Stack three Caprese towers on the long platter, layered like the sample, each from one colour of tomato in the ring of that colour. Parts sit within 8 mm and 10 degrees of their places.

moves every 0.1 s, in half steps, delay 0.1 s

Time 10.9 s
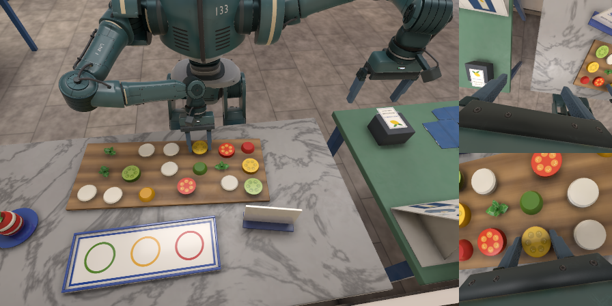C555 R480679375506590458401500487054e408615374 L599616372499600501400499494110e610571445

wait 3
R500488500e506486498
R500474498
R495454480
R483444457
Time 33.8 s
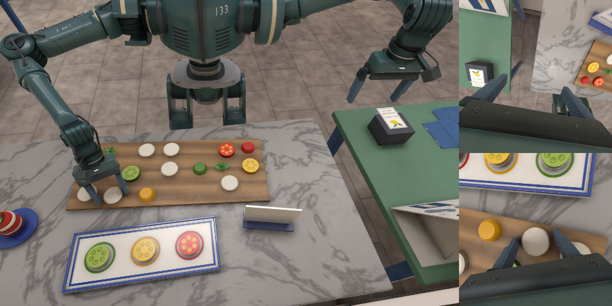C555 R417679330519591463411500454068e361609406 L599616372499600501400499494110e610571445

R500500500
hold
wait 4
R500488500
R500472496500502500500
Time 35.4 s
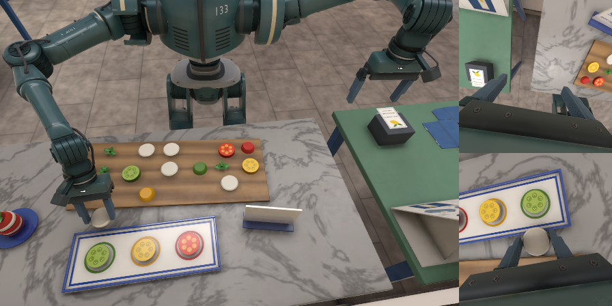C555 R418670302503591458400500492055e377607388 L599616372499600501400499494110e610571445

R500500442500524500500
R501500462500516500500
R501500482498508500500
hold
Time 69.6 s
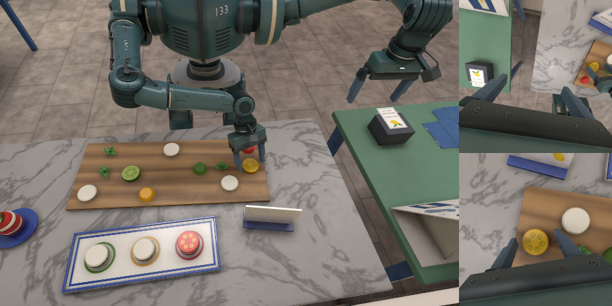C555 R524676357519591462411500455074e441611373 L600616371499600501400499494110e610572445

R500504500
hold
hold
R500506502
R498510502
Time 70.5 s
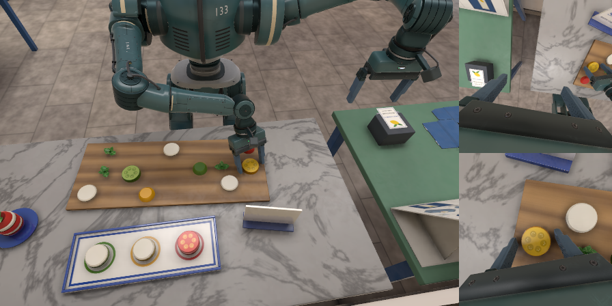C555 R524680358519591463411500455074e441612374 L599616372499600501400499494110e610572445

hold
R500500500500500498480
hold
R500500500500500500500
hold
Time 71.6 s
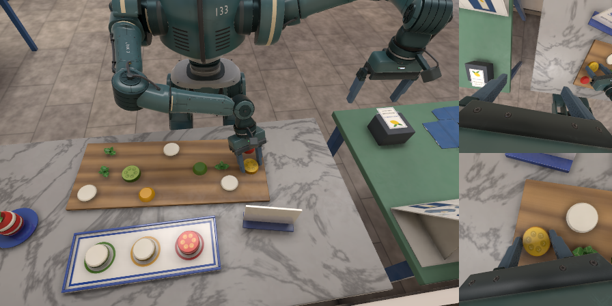C555 R524680358519591462411500454055e441612374 L599616372499600501400499494110e610572445

R500486500
R496468498
R481444483500502500500
R461432465500504500500
R440438444500508500500
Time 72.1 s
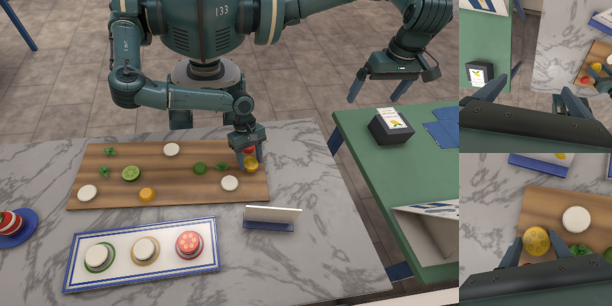C555 R522671356519591462411500455054e436607372 L600616372499600501400499494110e610572445

R424456432500508500500
R416474423500508500500
R414484421500508500500
R412492421500510500500
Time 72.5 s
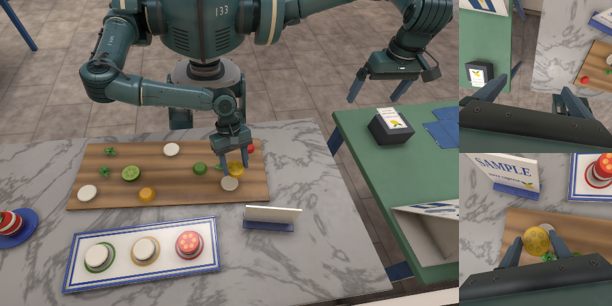C555 R504663340517591461408500461054e421603371 L599616372499600501400499494110e610572445

R410496421500510500500e436494506
R410500421500510500500e444494506
R412500421500510502500
R412502421500510502500
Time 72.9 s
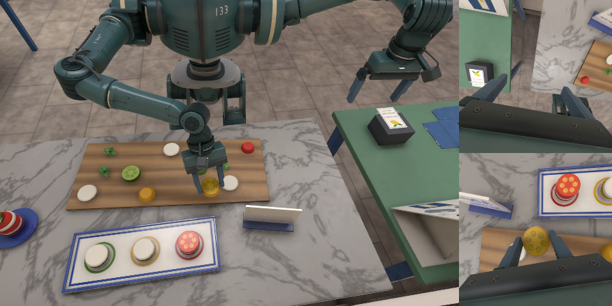C555 R488662325514591460406500467054e409602373 L599616372499600501400499494110e610572445

R412506421500510500500
R412510421498510500500
R412512421498510500500
R416512425498508500500
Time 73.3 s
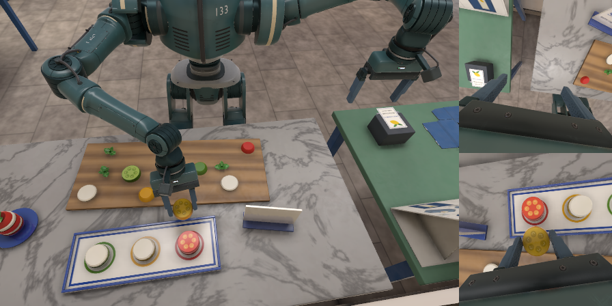C555 R470664309511591459404500474054e402605375 L599616372499600501400499494110e610572445

R422514431500508500500
R442512448500506500500
R463506467498504500500
R484502485
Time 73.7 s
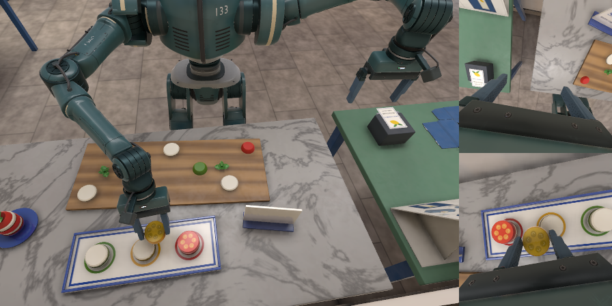C555 R455666296509591459402500478054e402607375 L599616371499600501400499494110e610572445

hold
hold
hold
R492504492
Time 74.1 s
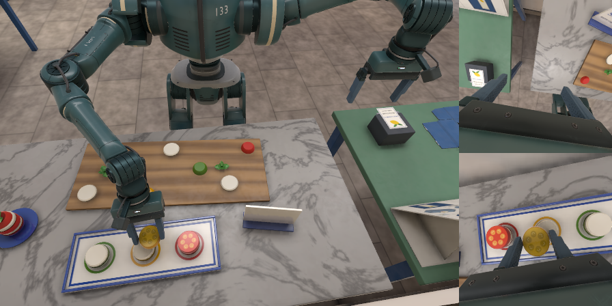C555 R454666295509590458402500479054e401607375 L599616372499600501400499494110e610572445

R483508483
R477516477
R477522477
R483524483
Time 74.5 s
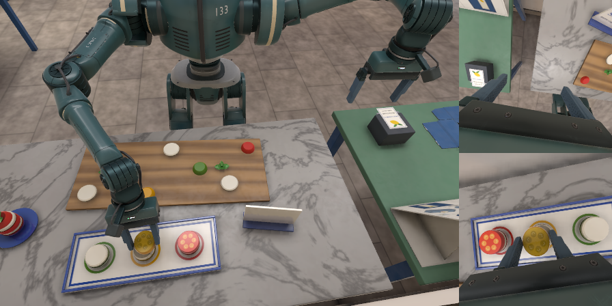C555 R450670291509591458402500479054e403609375 L599616371499600501400499494110e610572445

R490524492
R498518498
R500510500
R500504500
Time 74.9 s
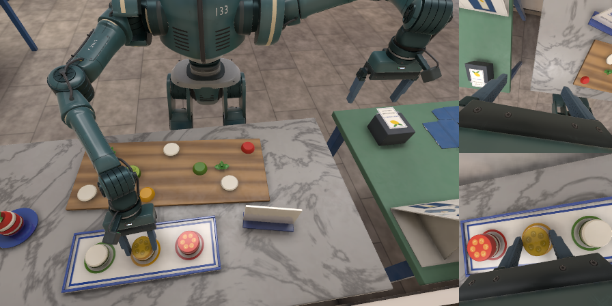C555 R449673290509590458402500479054e403611375 L599616371499600501400499494110e610572445

R500504500502500500519
hold
hold
hold
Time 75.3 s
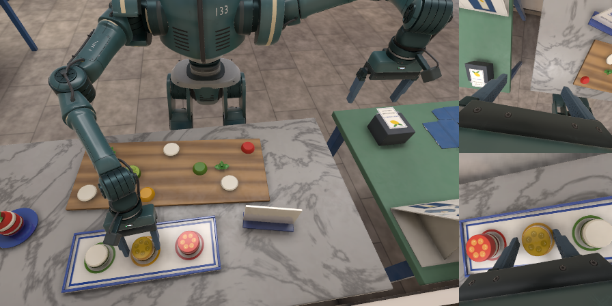C555 R449674290509591459402500479073e404611375 L599616372499600501400499494110e610572445

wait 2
R498484500
R496468506500502500500
R487456534500506500500
R476458565500508500500
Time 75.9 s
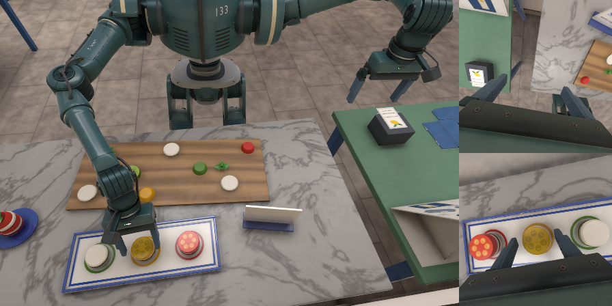C555 R448670291509591459402500480073e400608376 L600616371499600501400499494110e610572445

R463472591500510500500e409466537
R457488605500512500500
R456502611500514500500
R456512613502514500500
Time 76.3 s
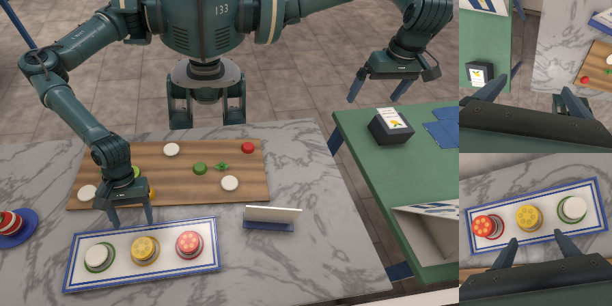C555 R439665313505590457401500489073e381603385 L599616372499600501400499494110e610571445

R456518611502514500500
R457526609502514502500
R459534605502514502500
R461536599502512500500e450508554
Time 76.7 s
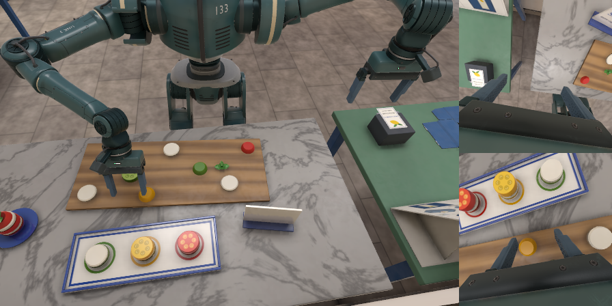C555 R432668332501590457400499497073e368605397 L599616372499600501400499494110e610571445

R467536583502510500500e463508545
R476532565502508500500e473510535
R485528540502506500500e489510518
R491524518
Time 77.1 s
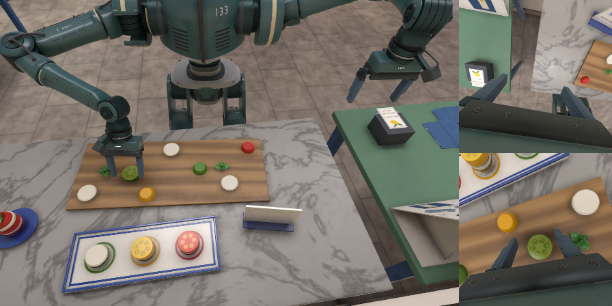C555 R426675348498590457400500504073e362607404 L599616372499600501400499494110e610571445

R498514506
hold
hold
hold
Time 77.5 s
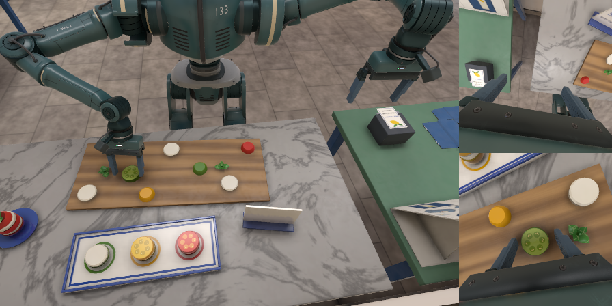C555 R425677350498591458400500505073e361607405 L599616372499600501400499494110e610572445

R504504498
R506508500
R506510500
R502508500
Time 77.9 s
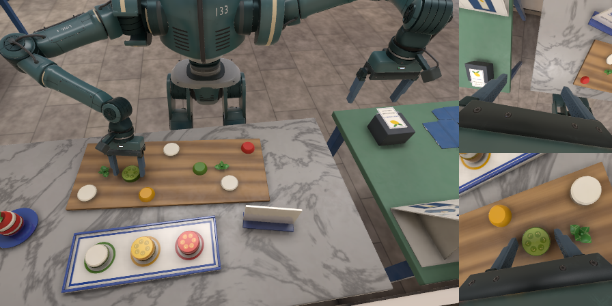C555 R426679350498591458400500505073e362608404 L599616372499600501400499494110e610572445

R500506500
hold
hold
R500498500500500500481
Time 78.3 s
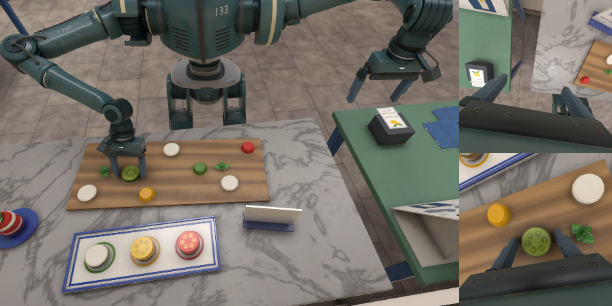C555 R426680349498591458400500505073e362608404 L599616372499600501400499494110e610572445

hold
hold
hold
hold
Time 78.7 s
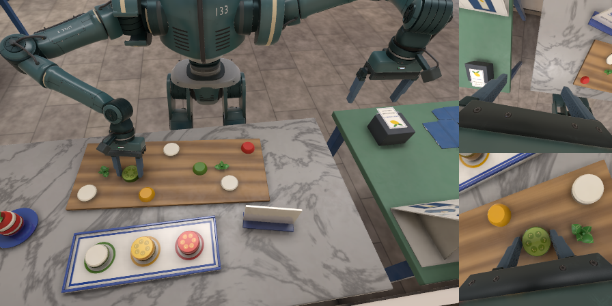C555 R426679349498591458400500505056e362608404 L599616372499600501400499494110e610572445

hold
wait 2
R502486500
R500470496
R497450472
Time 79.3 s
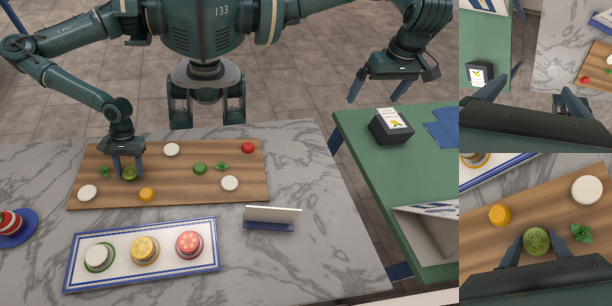C555 R426676349498591458400500505055e362607404 L599616371499600501400499494110e610572445

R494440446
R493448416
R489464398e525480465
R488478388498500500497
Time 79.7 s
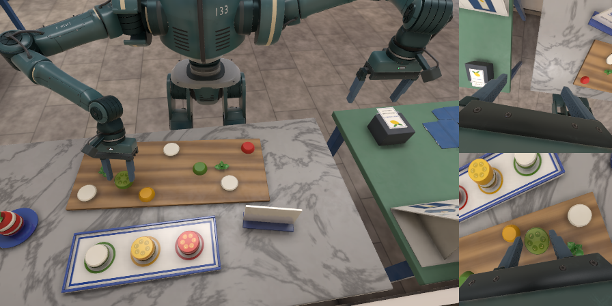C555 R424666334498591458400500505054e365603399 L599616372499600501400499494110e610572445

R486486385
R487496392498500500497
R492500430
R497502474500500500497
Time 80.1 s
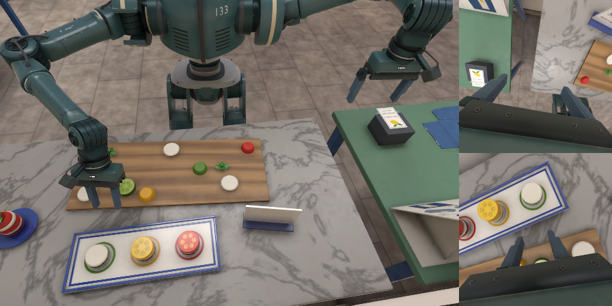C555 R422665313498591458400500505048e373603391 L600616371499600501400499494110e610572445

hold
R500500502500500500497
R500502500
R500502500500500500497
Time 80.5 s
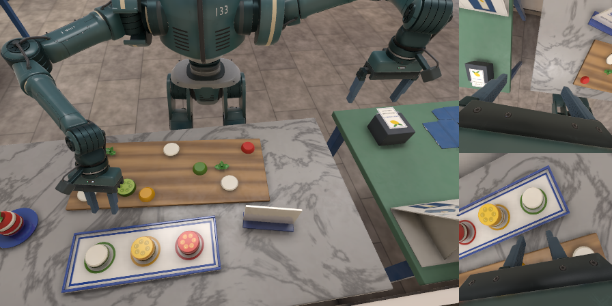C555 R422665313498591458400500505042e373603391 L599616371499600501400499494110e610572445

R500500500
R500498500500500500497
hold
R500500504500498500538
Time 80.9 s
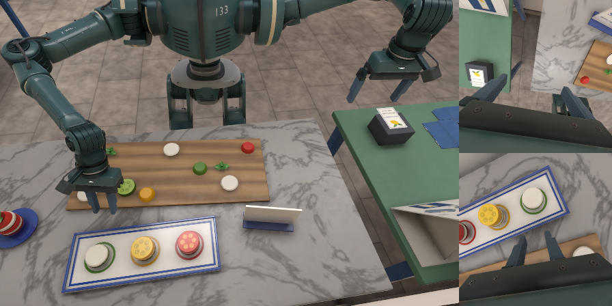C555 R422665313498591458400500505036e373603391 L599616372499600501400499494110e610572445

R502504512500494500500
R503508526500486500500
R505514542500478500500
R506518556500470500500
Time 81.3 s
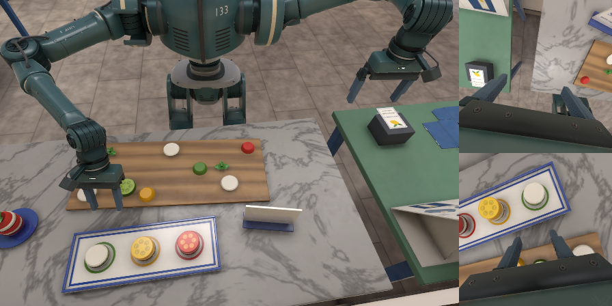C555 R422666318502591458400500496066e370604394 L600616371499600501400499494110e610572445

R508520566500466500500
R508520568500466500500
R508520566500466500500
R508518554500472498500
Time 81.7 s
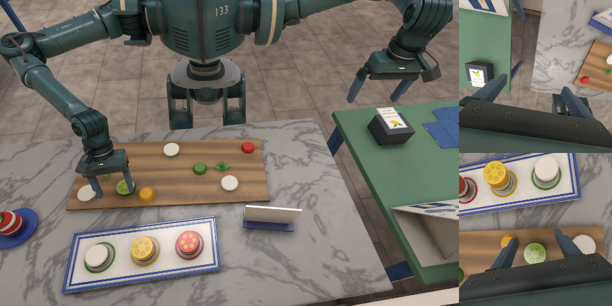C555 R424670332512591459404499472074e363605403 L599616372499600501400499494110e610572445

R505512538500480498500
R503506522502488500500
hold
hold
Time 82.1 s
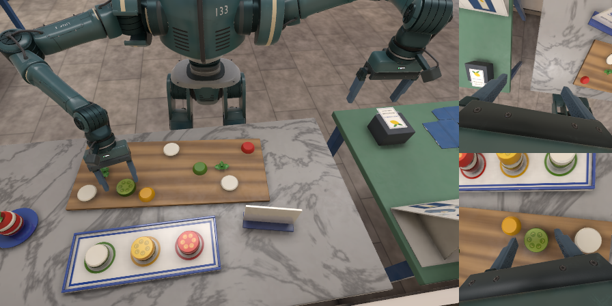C555 R425672337516591461407500462074e360606406 L599616372499600501400499494110e610572445

hold
R500504500500496500500
R502510500498494500500
R502520500500490500500
R502526500500488498500
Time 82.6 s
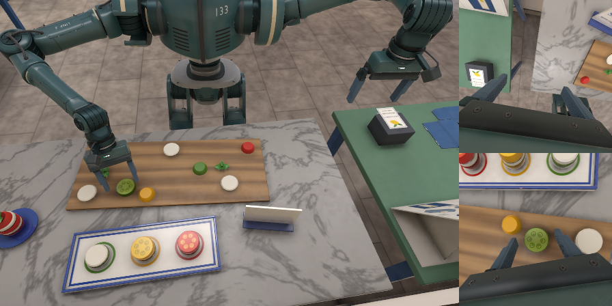C555 R425673337517591461409500459074e360607406 L599616372499600501400499494110e610572445

R502524502
R500518502500496500500e502496496
R502508500e502496496
hold
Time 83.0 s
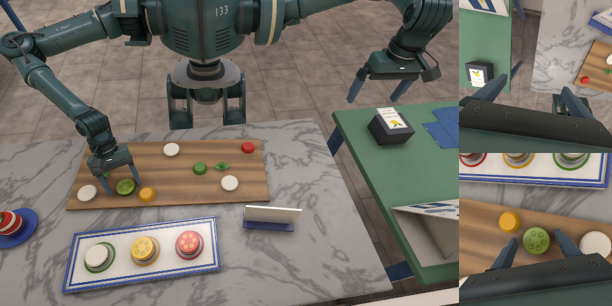C555 R425678337519591462411500454074e361607406 L599616372499600501400499494110e610572445

hold
hold
R498506502
R498510502
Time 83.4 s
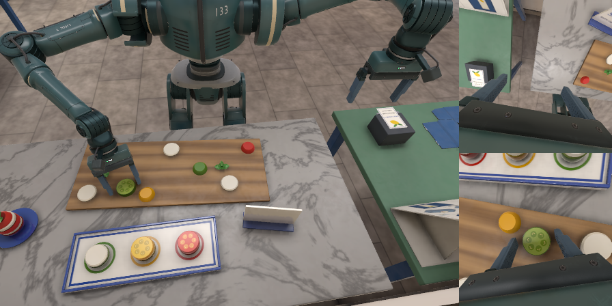C555 R426678337519591462411500454074e361607406 L599616372499600501400499494110e610572445

R498510502
R500508500
hold
hold
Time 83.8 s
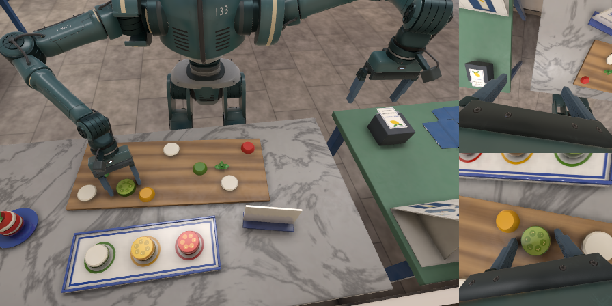C555 R425680338519591463411500454074e361608406 L599616372499600501400499494110e610572445

hold
R500500500498500500480
hold
R500500500500500500500
hold
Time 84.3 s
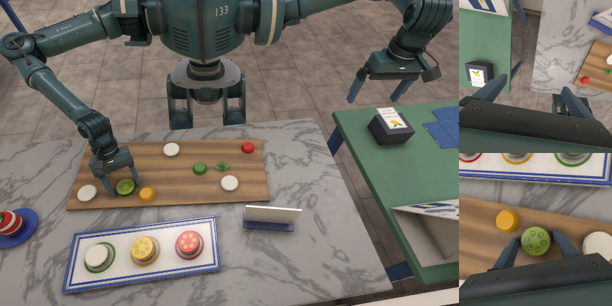C555 R425680338519590462411500454060e361608406 L599616372499600501400499494110e610572445

hold
hold
hold
hold
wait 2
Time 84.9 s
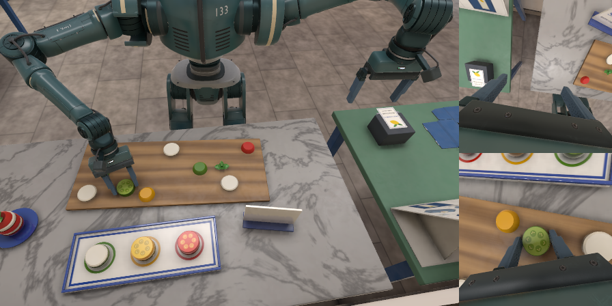C555 R425680337519590462411500454055e361608406 L599616372499600501400499494110e610572445

R500486500
R500468496500502500500
R497448474500508500500
R494440450500518500500
R491448418500528500500
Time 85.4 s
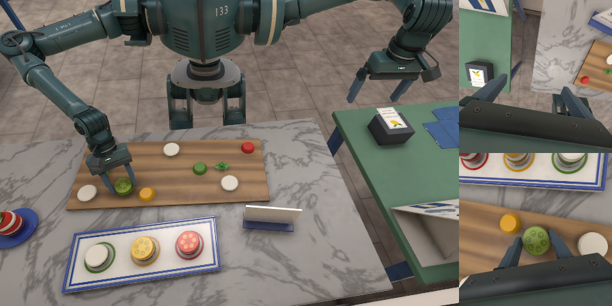C555 R425672334518590461409500458055e362605404 L599616372499600501400499494110e610572445

R487466400502534500500e546484441
R486482389502538500500
R484492387500538502500
R483502391498536502500
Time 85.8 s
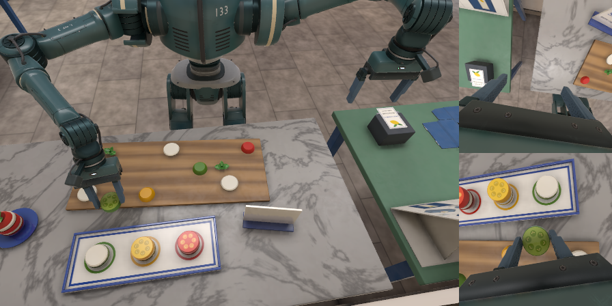C555 R422666313508591459402500481055e373604391 L599616371499600501400499494110e610572445

R485506401498534500500
R490506426498526500500
R493504454500518500500
R495502478
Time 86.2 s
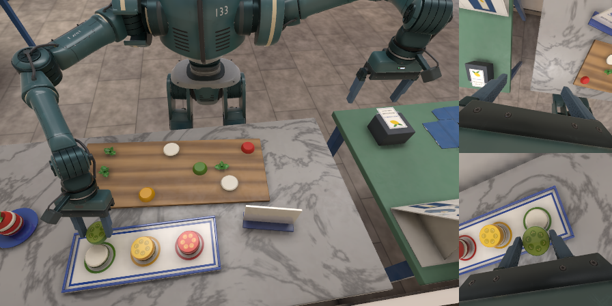C555 R420666295499591458400500502055e385606383 L600616371499600501400499494110e610572445

hold
hold
R500502502498500502500
hold
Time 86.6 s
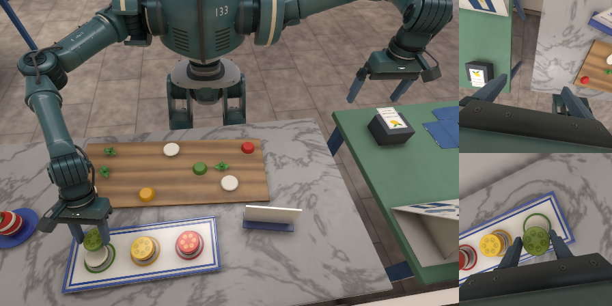C555 R419666293498591458400500505055e386606382 L599616372499600501400499494110e610572445

R500500500
hold
hold
R498504488
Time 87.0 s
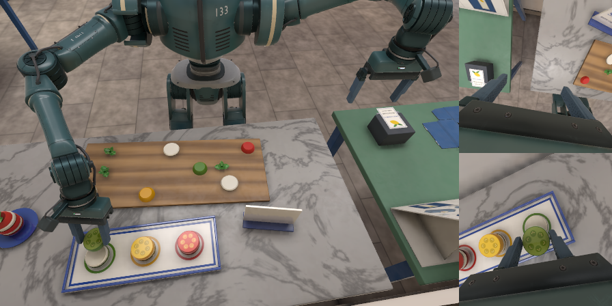C555 R419667293498591458400500505055e386606382 L599616372499600501400499494110e610572445

R497508476
R497516468
R497522466500500498500
R497526476
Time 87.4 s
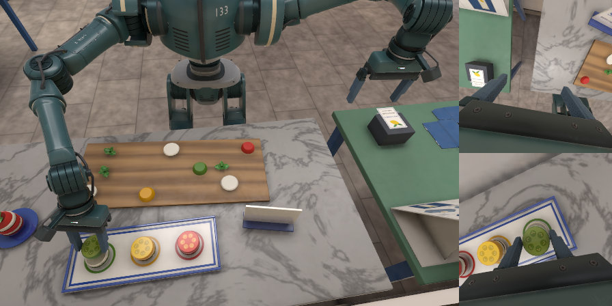C555 R419670288498591458400500505055e391608379 L599616372499600501400499494110e610572445

R498524488
R500518496
R500512498
hold
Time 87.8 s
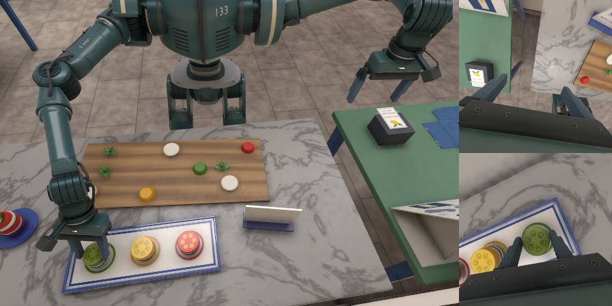C555 R418674286498591458400501505055e394611378 L599616372499600501400499494110e610572445

R500502500500500500519
hold
hold
hold
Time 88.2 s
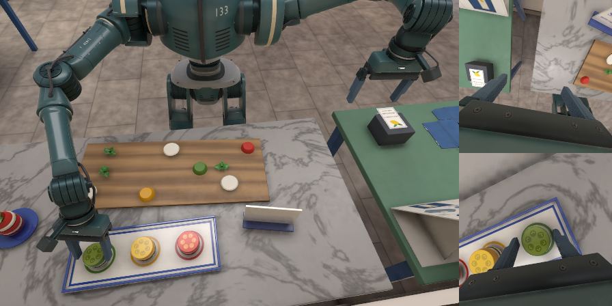C555 R418674286498591458400501505074e394611378 L599616372499600501400499494110e610572445

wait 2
R500484500
R498468506
R485456532
R470460563
